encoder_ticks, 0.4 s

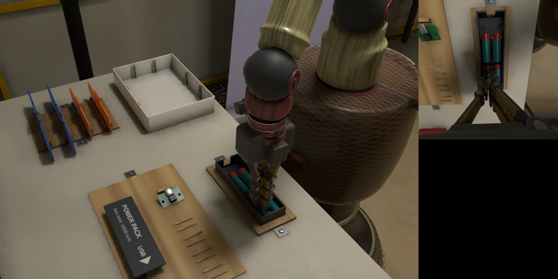R joints -13 3 40 99 0 38 -62, 501 112 42, 0 0 -100, -97 25 0, 0. Torso joints 130. Camera 951 455 650, -53 -56 -64, -73 69 -1
1897,2087,2499,3173,2049,2479,1342,0,130

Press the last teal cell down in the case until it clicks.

1899,2087,2500,3176,2052,2481,1337,0,129
